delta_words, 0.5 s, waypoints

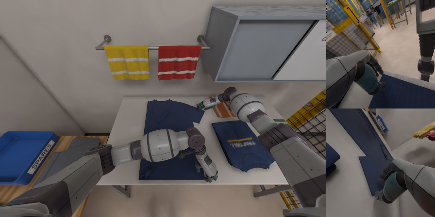R 344 726 695, -14 93 35, -99 -12 -9, 32, tips 21 32 153, 30 84 154, 6 84 154. L 221 725 190, 1 100 -1, -71 2 70, 28, tips 21 -34 153, 30 -82 155, 6 -82 155. Base. Head 0 46. Camera 764, 0 72 69, 100 0 0

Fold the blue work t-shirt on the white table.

R left 5 down 20 away 1 tipright 2t500500500i500500500m500500500 L left 1 down 19 away 3 close 1t500501500i500499500m500500500 B500500500 E499502
